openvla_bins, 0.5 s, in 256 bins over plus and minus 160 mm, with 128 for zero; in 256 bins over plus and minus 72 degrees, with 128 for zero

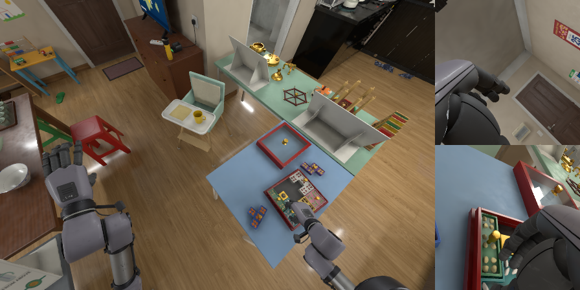R 353 329 709, 1 47 88, -5 -88 47, 28, tips 15 25 124, 22 69 125, 5 68 125, -11 40 64, -27 38 57. L -409 49 445, -51 -42 75, 5 86 51, 96, tips 15 12 123, 26 -105 124, 5 -106 125, -16 -106 122, -40 -102 103. Base. Camera 863, 0 -48 -88

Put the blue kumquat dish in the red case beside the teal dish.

95 133 126 128 100 76 78 128 128 128 128 128 128 128 128 128 128 129 129 128 128 129 128 128 128 128 128 128 255 128 128 128 128 128 128 128 128 128 128 128 128 128 128 128 128 128 128
